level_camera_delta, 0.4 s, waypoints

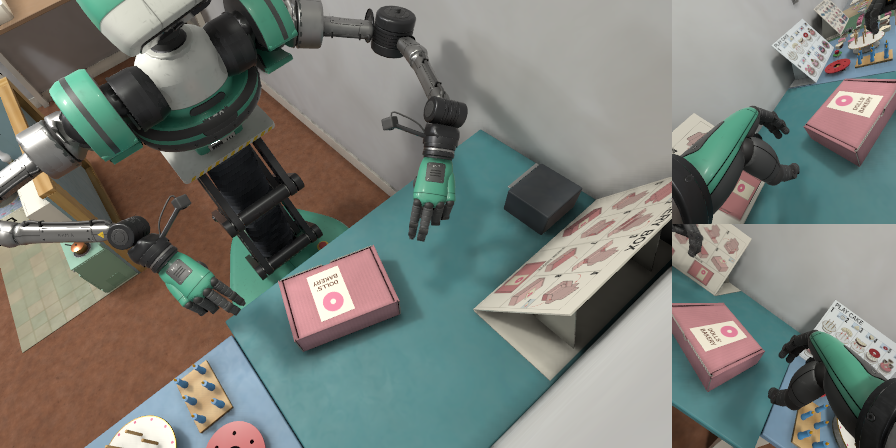R -343 718 339, 29 95 -6, 70 -26 -66, 50, tips 15 14 124, 23 79 125, 6 79 125, -10 40 66, -21 39 60. L 43 716 471, -19 95 -23, 16 26 95, 50, tips 15 -15 125, 23 -79 125, 6 -79 125, -10 -40 66, -21 -40 59. Camera 1633, -14 82 56, 98 17 0

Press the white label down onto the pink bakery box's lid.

done
